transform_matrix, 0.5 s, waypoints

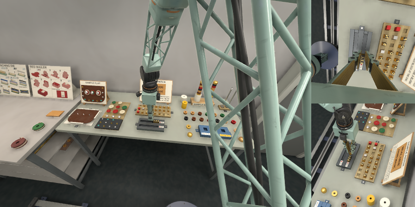R 594 312 78, 0 1 -100, 100 0 0, 16. Camera 64 219 660, 76 8 -65, 11 -99 0
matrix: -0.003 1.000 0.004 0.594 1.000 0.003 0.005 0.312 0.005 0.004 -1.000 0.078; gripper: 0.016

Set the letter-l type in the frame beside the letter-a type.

matrix: -0.003 1.000 -0.002 0.594 1.000 0.003 0.001 0.312 0.001 -0.002 -1.000 0.066; gripper: 0.014
